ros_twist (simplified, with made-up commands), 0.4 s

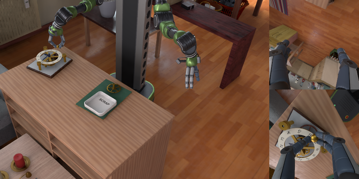R 449 -278 905, 1 0 -100, -65 76 0, 11, tips 0 -16 144, 12 12 146, -12 13 146. L 532 686 1057, 33 34 -88, -94 6 -33, 126, tips 0 75 145, 12 -74 147, -12 -74 147. Base. Camera 1766 919 2073, -68 -31 -67, -46 89 4

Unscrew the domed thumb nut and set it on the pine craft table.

right_twist: {linear: {x: -0.101, y: 0.013, z: -0.087}, angular: {x: -0.02, y: 0.00, z: -0.60}}
right_gripper: {position: 0.000}
right_thumb: {thumb_x: 0.000, thumb_y: 0.000, thumb_z: 0.000}
right_index: {index_x: 0.000, index_y: 0.000, index_z: 0.000}
right_middle: {middle_x: 0.000, middle_y: 0.000, middle_z: 0.000}
left_twist: {linear: {x: 0.000, y: 0.000, z: 0.000}, angular: {x: 0.00, y: 0.00, z: 0.00}}
left_gripper: {position: 0.126}
left_thumb: {thumb_x: 0.000, thumb_y: 0.000, thumb_z: 0.000}
left_index: {index_x: 0.000, index_y: 0.000, index_z: 0.000}
left_middle: {middle_x: 0.000, middle_y: 0.000, middle_z: 0.000}
cmd_vel: {linear: {x: 0.000, y: 0.000}, angular: {z: 0.000}}
